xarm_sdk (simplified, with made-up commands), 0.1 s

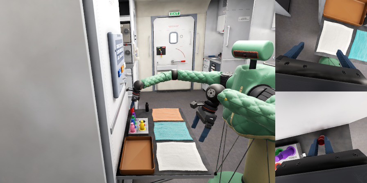R 894 -295 91, 35 -1 -94, -1 -100 0, 21. L 525 399 235, 34 0 -94, 0 -100 0, 110. Base. Camera 776 1135 694, 4 -95 -31, -100 -2 -5
right.set_servo_cartesian([894.1, -295.1, 91.0, 180.0, -20.3, -0.8])
right.set_gripper_position(159)
left.set_servo_cartesian([524.7, 399.1, 234.7, -179.9, -19.8, 0.2])
left.set_gripper_position(850)
base.move(0.0, 0.0, 0.0)

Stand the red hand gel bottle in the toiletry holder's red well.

right.set_servo_cartesian([894.2, -295.2, 90.4, 180.0, -20.3, -0.8])
right.set_gripper_position(113)
left.set_servo_cartesian([524.8, 399.0, 234.8, -179.9, -19.8, 0.2])
